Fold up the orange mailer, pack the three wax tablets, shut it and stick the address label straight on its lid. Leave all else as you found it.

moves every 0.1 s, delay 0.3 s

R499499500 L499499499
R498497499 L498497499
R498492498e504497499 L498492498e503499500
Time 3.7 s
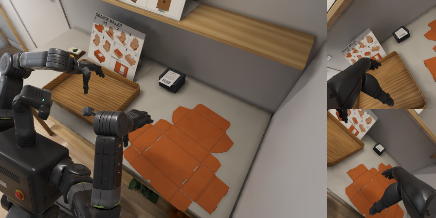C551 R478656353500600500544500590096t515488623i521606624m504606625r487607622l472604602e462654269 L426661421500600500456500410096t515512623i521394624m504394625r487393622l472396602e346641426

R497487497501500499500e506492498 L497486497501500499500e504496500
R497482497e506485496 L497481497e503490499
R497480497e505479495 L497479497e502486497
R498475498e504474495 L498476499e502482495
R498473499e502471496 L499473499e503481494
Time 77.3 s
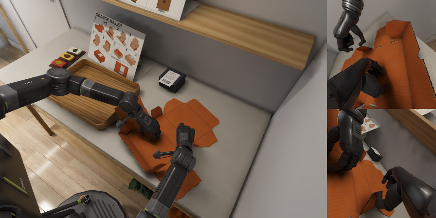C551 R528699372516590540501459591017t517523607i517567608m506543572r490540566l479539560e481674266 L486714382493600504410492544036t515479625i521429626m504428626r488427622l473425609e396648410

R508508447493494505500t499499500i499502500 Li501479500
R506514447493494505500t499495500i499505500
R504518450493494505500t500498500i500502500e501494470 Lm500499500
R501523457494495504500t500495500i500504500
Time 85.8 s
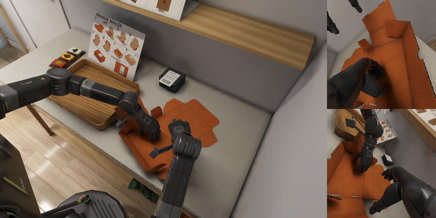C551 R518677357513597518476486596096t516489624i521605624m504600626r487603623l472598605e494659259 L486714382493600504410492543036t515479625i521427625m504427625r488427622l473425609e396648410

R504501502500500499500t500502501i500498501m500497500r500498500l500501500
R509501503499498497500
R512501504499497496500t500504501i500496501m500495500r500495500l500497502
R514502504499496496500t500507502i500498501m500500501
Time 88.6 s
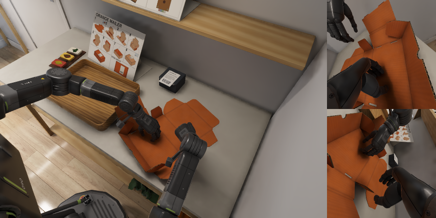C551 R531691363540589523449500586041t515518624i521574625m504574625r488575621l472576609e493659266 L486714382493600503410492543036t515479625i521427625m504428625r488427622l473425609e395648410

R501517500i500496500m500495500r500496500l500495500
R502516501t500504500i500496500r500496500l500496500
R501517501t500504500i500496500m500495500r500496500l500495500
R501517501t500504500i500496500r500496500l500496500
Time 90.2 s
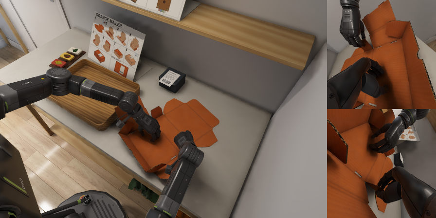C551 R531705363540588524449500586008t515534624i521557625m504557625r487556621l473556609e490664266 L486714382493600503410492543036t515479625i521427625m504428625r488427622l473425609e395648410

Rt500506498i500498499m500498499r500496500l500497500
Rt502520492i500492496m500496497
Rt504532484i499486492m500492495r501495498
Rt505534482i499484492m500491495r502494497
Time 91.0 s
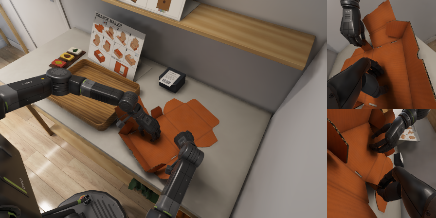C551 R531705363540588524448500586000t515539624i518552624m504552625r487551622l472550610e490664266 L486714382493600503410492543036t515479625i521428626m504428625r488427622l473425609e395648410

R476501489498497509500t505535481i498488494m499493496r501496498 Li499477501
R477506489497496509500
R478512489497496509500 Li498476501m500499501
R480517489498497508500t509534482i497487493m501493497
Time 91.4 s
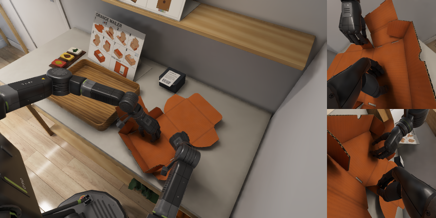C551 R525703360535590524447499585000t514538624i524549624m505550624r487550621l472550610e490665262 L486714381492600503411492544036t515479625i522429625m504428625r488427622l473425609e396648410

R484521489497497506500t511533483i498485493l501498499
R487524491496497505500
R493522494 Li498477500
R498520496t513531484i503482491m500491495 Li498478500
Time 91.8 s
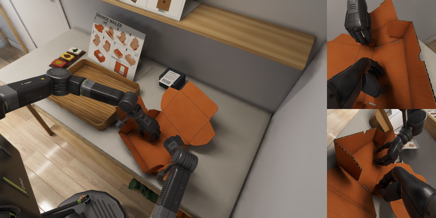C551 R517705356526593525443495582000t509540623i518552624m504552625r487552622l471552610e489667258 L486714381492600503411492544037t515479625i522427625m504427625r488427622l473425609e396648410

R501516498498500503500
Rt511529484i502480490m501490495l499498500
Li498478500
hold
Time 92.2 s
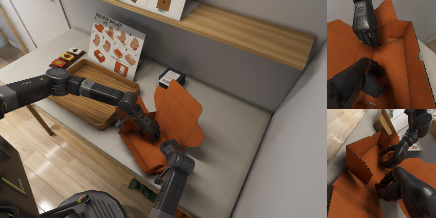C551 R513709354524594524441495580000t513542622i519554625m504552625r487551621l473550609e487669257 L485714381493600503411492544037t515479625i521427625m504427626r488427622l473425609e396649410

Rt507528485l499500500 Li498478500
R503510498
R502513496 Lm501500500
R501516494499501500500
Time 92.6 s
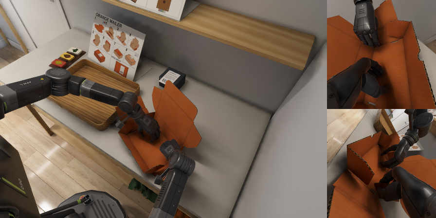C551 R513709355523594524441494580000t516543622i520555625m506553625r488550621l472549609e487669257 L486714381493600503411492544037t515479625i521427625m504427625r488427622l473425609e396649410

R501518494500501499500t506527486i499478490l501499499 Li497479501
R502517495500501499500
hold
Li498479500m499500500
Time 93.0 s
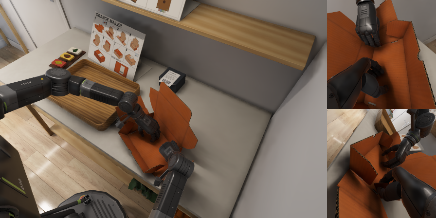C551 R513711354524594524441495580000t516543622i520555625m506553625r488550621l471550610e487670256 L485714381493600503411492544037t515479625i521427625m505427625r488427622l473425609e396649410

hold
Rt504528486i497479489m499490495l502499500
hold
L496510503502498503500t500503500i499476500m500497500r500497500l500498500
R504508498 L492491501501496500500m500496500
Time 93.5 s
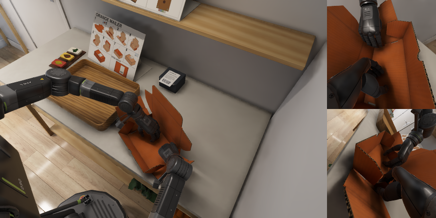C551 R512713353526593525441494580000t517542623i522554626m506552625r488550621l472550609e486671254 L485714381493600503411492544037t515479625i520427625m504427625r488427622l473425609e396649410

R504506498 L490471498499494496500t500504500i499476499m500496500r500496500l500496500
L490455495498493493500t500504500i501498499m500497500r500497500l500496500e478482518
L488451495498491493500t500506500i501512500m500496500r500495500l500495500e478480517
L485450498498486493500i501515501l500496500
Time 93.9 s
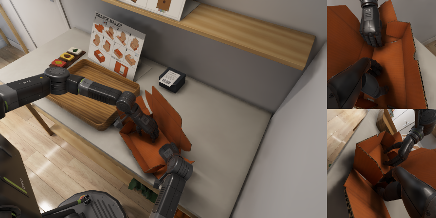C551 R513713353525593525441495580000t517542623i522554626m504552625r488550621l473549609e486671254 L483712381493600503409493541051t515481625i520406626m504424625r488424622l473423609e393648412

L483452503499482494500t500505500i501508500m500495500r500495500l500495500
Rt503527486m501491496l500499499 L481455509499480494500
L479465512498481494500t500505500i500497500m500495500r500495500l500496500
L475478515498481494500
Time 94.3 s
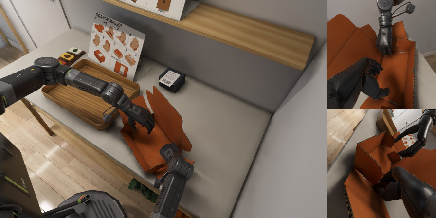C551 R513713353525593525441495580000t517542623i522554625m504552625r488550621l473549609e486671254 L479691380505600500403504525054t515487625i521416626m504420625r488419622l473417609e384641419

L471491518497481494500t500504500i500497500m500496500r500496500l500497500
L466498525497482492500t500504500i500497500m500496500r500496500l500497499
L460502531497483491500t500504500i500496500m500496500r500496500l500497499
L457503535497483491500t500505500i500495500m500496500r500496500l500496499
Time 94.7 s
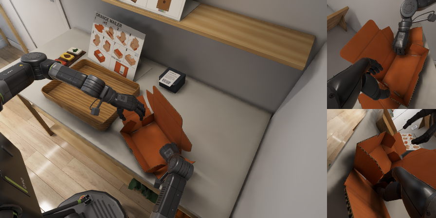C551 R513713353525594525441495581000t517542623i522554625m504552625r488550621l473549609e486671254 L469679386514599500401514497062t515492625i521414626m504415625r488414622l472412609e371638423

L458507537497483491500m500496500r500496500l500495498e440489495
L462513538499485491500t501505500i500496500m500495500r500496500l500495498e445487492
Rt502527486i498478488 L466520534499487491500t501505500i500496500m500495500r500496500l500496498e454492489
L475525525499488493500t500504500i500496500r500496500l500497499
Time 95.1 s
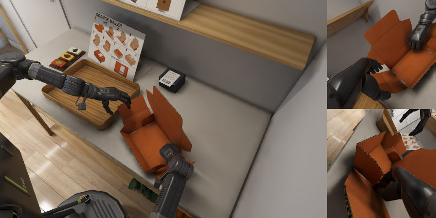C551 R513713353525594525441495581000t517542623i522554625m504552625r488550621l473549609e486671254 L453679399527596501408526472072t514497625i521409626m504410625r487409622l473408608e348639423

L485526516497487498500
L497523507494487505500
L505519500491487510500
L509516495490487512500
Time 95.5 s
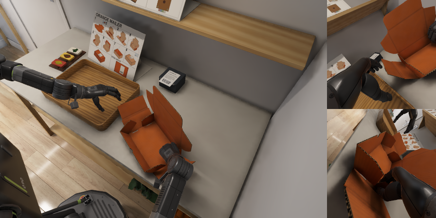C551 R513713353525594525441495581000t516542623i520554625m504552625r488550621l473549608e486671254 L441688412537593505418535454083t515502625i521405626m504405625r487404622l473403606e329635419

L509514494491488512500
L508509492493489510500
L507505490498492505500
L507503485506497496500
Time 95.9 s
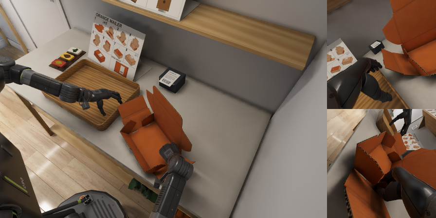C551 R513713353525594525441495581000t516542623i520554625m504552625r488550621l473549608e486671254 L442696412524597499426518436083t515502625i521404626m504404625r487403622l473403606e335641420

Rt502526487l499500500 L507502480513501490500
L508501475515503487500
R501507498 L510504470515503486500t504500500
R501511498 L512504468516503485500e512530486
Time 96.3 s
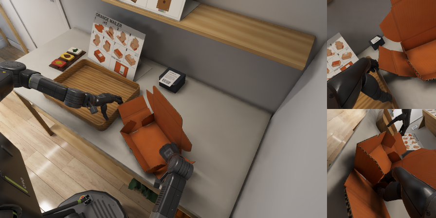C551 R513713353525594525441495581000t516542623i520554625m504552625r488550621l473549608e486671254 L445698408523597502431518430084t513503624i521404626m504404625r487403622l473403606e343647420

R501516497 L513502468514500488500t501500500
R501521497499500501500 L515500470510493493500
R501524497t504529484i500481491r501497499l501500500 L516500475506486497500
R501524497 L515500479505483499500
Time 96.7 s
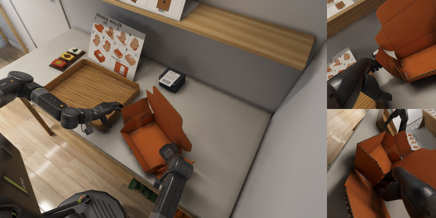C551 R513713353526593525441494581000t516542623i520554625m504552625r488550621l472549609e486671254 L449699397541588522435546439083t515502624i521404626m504404625r487403622l473403606e346657415

L514500483504485500500
L514499487503490502500
L516498493501498503500i501501500
L521497501500507505500e512491506
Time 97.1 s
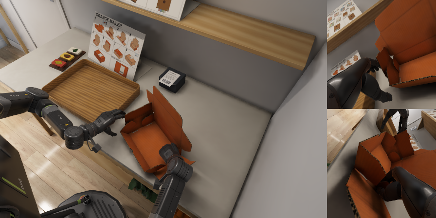C551 R513714353526593527441493580000t515543622i519555625m504552625r488550621l472549609e485672254 L454698387540583538450555433083t515502625i521404625m504404625r487403622l473403606e360672405

L526497506499514505500e506483515
L529499510501517505500e502481517
L526500509502515503500e500485514
L516501506501509501500t500499500
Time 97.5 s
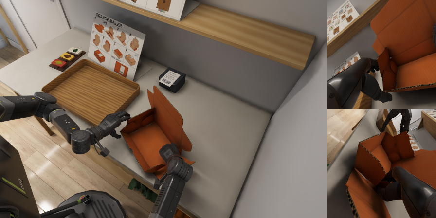C551 R513714354526593527441493580000t515544622i519556625m504553625r488550621l472549609e485672255 L461697385537585539447553434083t515502625i520404625m504404625r487403622l473403606e370675401

L507502502i503500500
Lt500498500
L503501500500500501500
hold
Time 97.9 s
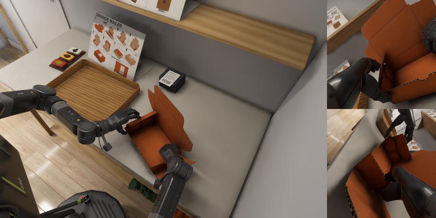C551 R513714354526593527441493580000t515544621i519556625m504553625r488550621l473549609e485671255 L468697388540585534435553445084t515504624i520405625m504404625r487403622l473403606e370669406

Lt500497500i503500500
L506502501500504501500
L510502503500511502500t500497501
L512502504500514503500i503499500
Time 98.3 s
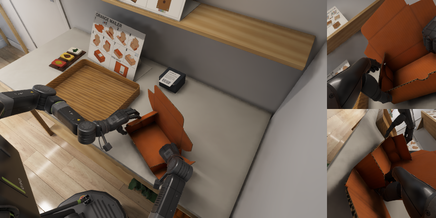C551 R513714354526593527441493580000t515544621i519556625m504553625r488550621l473549609e485671255 L468697388540585534435552445084t515503624i520405625m504404625r487403622l473403606e370669406

L509502503500510502500
hold
Lt500496501i503501501
hold
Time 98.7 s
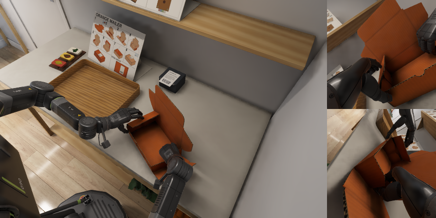C551 R513714354526593527441493580000t515544621i519556625m504553625r488550621l473549609e485671255 L471697389542586529427551454085t515503624i521403625m504404625r487403622l473403606e369666409

L503503499500503502500t500497500
L506504498499509506500
L508505498499514510500t500499500i500503501m500501500r500503500l500502501
L509505497499516513500t500495501i500505501m500502500r500506500l500504502
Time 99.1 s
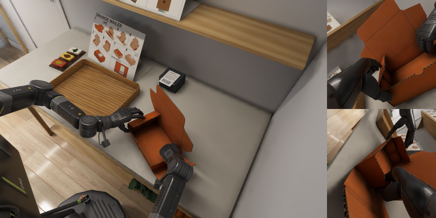C551 R514714354526593527441493581000t515544621i519556625m504553625r488550621l473549609e485671255 L471697389543586528427551455084t515502625i522402625m504404625r487403622l473403606e368665410

L508507497500515514500i500504501e511478512
L507508497501513516500t500495501l500503501
L506510497502510517500t500497500i501503500
L506511497504508519500
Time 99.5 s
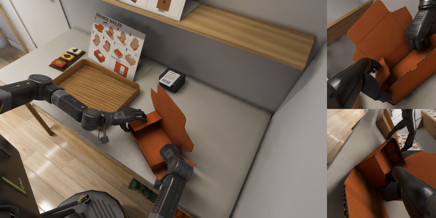C551 R514714354526593527441493581000t515544621i519556625m504553625r488549621l473549609e485671255 L473698388535592520413540469082t515501625i520404626m504406625r487408622l473406608e369660413

L505513497506507519500r500501500
L504516497509507518500m501502500r500502500l500501501
L503519498511504516500t500499500
L502521501511499516500
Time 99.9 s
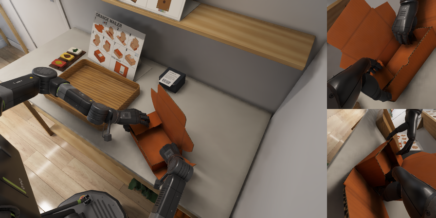C551 R514714354526593527441493581000t515544621i519557625m504553625r488549621l473549609e485672255 L475701386516596521403520483079t515500625i521407626m503405625r487409622l473408608e377652416

L501520504508496514500i500499500
L500513505504497508500r500503500
L499507504t500499500
hold
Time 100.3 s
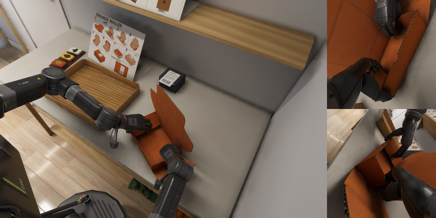C551 R514714354526593527441493581000t515544621i519557625m504553625r488549621l473549609e485672255 L475707386496594535401501488079t515500625i521407626m504407625r488409621l473411609e388650413

hold
L498506506503501503500
L495509509504504504500e498495503
L491508509500510503500t499500500
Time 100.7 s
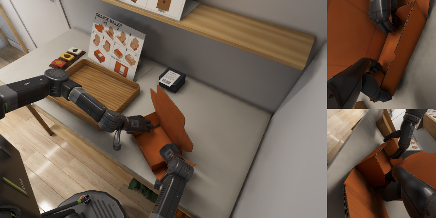C551 R514714354526593527441493581000t515544621i519557625m504553625r488549621l473549609e485672254 L475708386493593537401497487079t515500624i521406626m504407625r488409621l473411609e391651411

L487505508493514501500
L486504508490515501500r500502501l499497499
L489504509489515502500t500498500i500501500m500501501r500500501l499495498
L493505510489515503500t500496501
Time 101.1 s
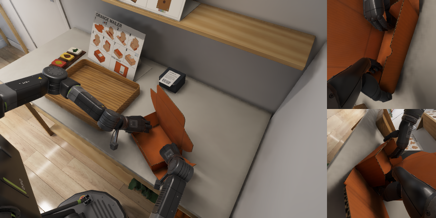C551 R514714354526593527441493580000t515544621i519557625m504553625r488550621l473549609e485671254 L473710388495592539400495498079t515500624i521406626m504407625r488408621l473411609e390649413

L496505511489515503500t500492500i500503500m500503500l499500500
L498505511490515503500t500493500r500501500
L499505511490515503500t500495500l499502501
L501504509492512503500t500495500i500504500m500504500
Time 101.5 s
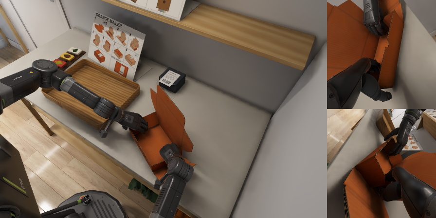C551 R514714354526593527441493581000t515544621i519557625m504553625r488550621l473549609e485671254 L470710390502597526403496522076t515498625i521407626m504408626r488405622l473408608e379645419

L502504508494509503500m500504500
L504504507495508503500t500496500i500504500m500504500r499501500l498501500
L504504507495508503500t500496500i500504500m500504500
L505504507496508503500t500496500m500504500e507499498
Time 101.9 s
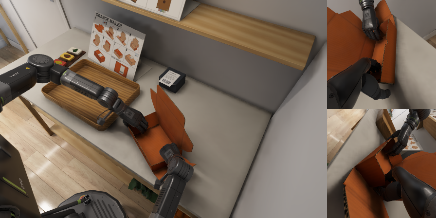C551 R514714354526593527441493581000t515544621i519557625m504553625r488550621l473549609e485671254 L470711392504599514409498542064t515490625i521411626m504411625r488405621l474408608e377640421

L505504508496509503500t500496500i500503500m500504500r500501500l498500500e508502497
L505505508496509503500t500496499i500503500m500505500e507505496
L505505507496509502500i500504500m499505500r500501500e507508496
L505506508496509502500t500497499i500504499m499506500r500501500e508508495
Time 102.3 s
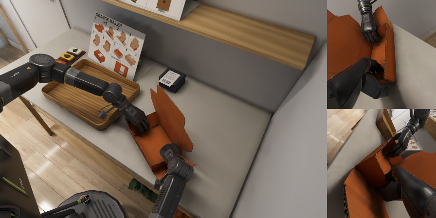C551 R514714354526593527441493581000t515544621i519557625m504553625r488550621l473549609e485671254 L472711393503600508416498554056t515486625i521416626m504415625r487406621l475411609e379639420

L505506508497510502500t500497500i500503500m499506500r500501500
L505505507497511501500t500497500i500502500r500501500
L504506506498511501500r500501500l499497499
L503506505499511501500i500501500r500501500
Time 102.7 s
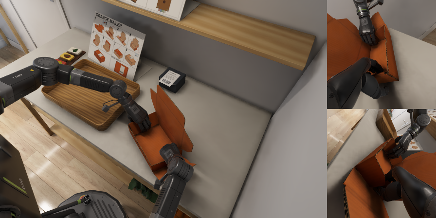C551 R514714354526593527441493581000t515544621i519557625m504553625r488550621l473549609e485672254 L474712395502600502424501565048t515482624i521420625m505417625r487407621l474413610e383642419

L502505504500511502500r500501500
L501505503500511502500r500501500
L501505502501511502500r500501500
L501506502501509501500m500503500r500501500
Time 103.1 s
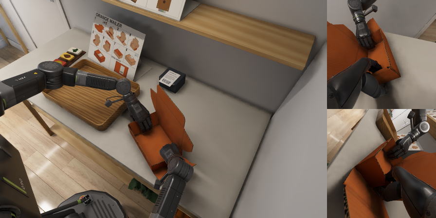C551 R514714354526593527441493581000t515544621i519557625m504553625r488550621l473549609e485672254 L475712396503600499436503577044t516479624i521421626m504419625r487408621l473412610e387645416

Lr500501500
L500505503t500497500i500504500m500505500r500501500
L500505503501500502500t500496500i500505500r500502500
L500505503t500495499i500506499m500506499
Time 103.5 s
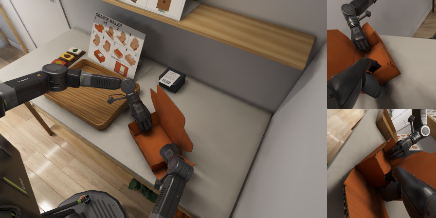C551 R514714354526593527441493581000t515544621i519557625m504553625r488550621l473549609e485672254 L476713397502600499447502585044t515479624i521421625m504421625r487409621l473412610e392645414

L500505504501499502500t500494499i500507499m500506500r500502500
L500505505t500493499i500507499m500506500r500502500
L500505506t500494499i500507500m500506500r500502500
L500505505501499501500t500494498i499508499m500507499r500502500
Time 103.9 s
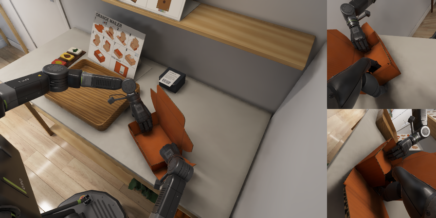C551 R514714354526593527441493581000t515544621i519557625m504553625r488550621l473549609e485672254 L476713397502600499447501585037t516475623i521423625m504423625r487411621l473412609e393646413

Lt500494499i499509499m500508499r500502500
Lt501493498i499509498m500508498r500502500l499499500
Lt501492498i499509498m500508499r500503500
Lt501491497i499510498
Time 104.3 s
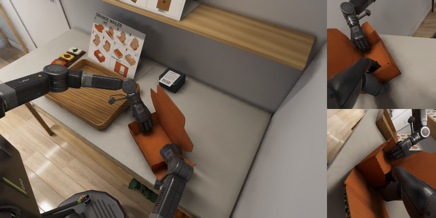C551 R514714354526593527441493581000t515544621i519557625m504553625r488550621l473549609e485672254 L477714397501600500446501584027t516468622i521427625m504426625r488414621l473412609e393646413

Lt501490497m500508498r500503500
Lt501489497i500511498m500509498r500503500
Lt501488497r500503500
Lt501487496i500512498m500510498r500503500
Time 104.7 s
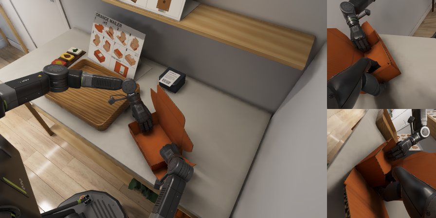C551 R514714354526593527441493581000t515544621i519557625m504553625r488550621l473549609e485672254 L477714397501600500446501584024t516467622i521428625m504427625r488417621l472411609e393646413

Lt502486495i499513497r500503500
Lt502485495m500511498r500503500
Lt502484494i499514497m500511497r500503500
Lt502483494m500511497r500503500
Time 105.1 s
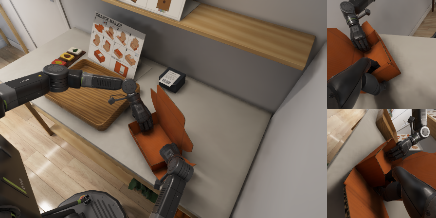C551 R514714354526593527441493581000t515544621i519557625m504553625r488550621l473549609e485672254 L477714397501600500446501584022t516466622i522429625m504428625r488420621l472411609e393646413

L500503504t502482493i499515496m500512497r500504500
Lt502481492i499516495m500512496r500504500
Lt502480492m500513496r500504499
Lt502479491i499517495r500504499
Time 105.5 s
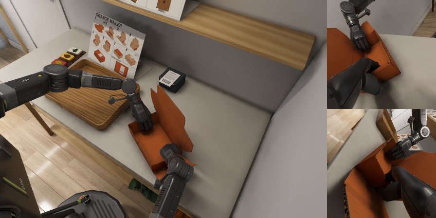C551 R514714354526593527441493581000t515544621i519557625m504553625r488550621l473549609e485672254 L477714397501600500446501584020t516465622i522430625m504429626r488424621l472411609e393646413

hold
Lt503478490i499518495m500513496r500503500
Lt503477490m500514496l500501500
Lt503476489i499519494m500514495r500503500
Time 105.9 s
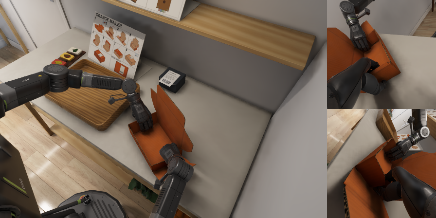C551 R514714354526593527441493581000t515544621i519557625m504553625r488550621l473549609e485672254 L476714397501600500446500584018t516463622i521431625m504430626r488429621l472411609e393646413

hold
Li499518494r500503500l500501500
Lt501489496i499508498m500506498r500501500
Lt500501500i500499500m500500501r500499500l500499500
